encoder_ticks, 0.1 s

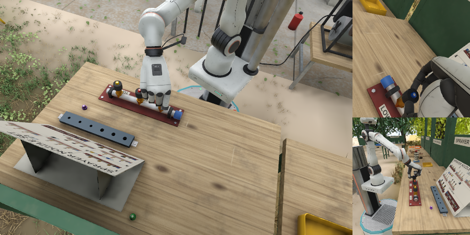R joints 15 1 115 24 64 -103, 544 5 88, -1 0 -100, 66 75 -1, 14, tips 24 41 154, 25 90 156, 9 62 95, -14 57 85, -30 58 76. Torso joints 399. Camera 946 340 767, -47 -29 -83, -64 76 9
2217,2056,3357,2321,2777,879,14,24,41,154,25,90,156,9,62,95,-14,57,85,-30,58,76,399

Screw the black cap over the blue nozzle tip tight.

2190,1983,3433,2339,2609,1127,0,25,54,150,27,77,150,9,62,91,-14,58,82,-30,58,73,399
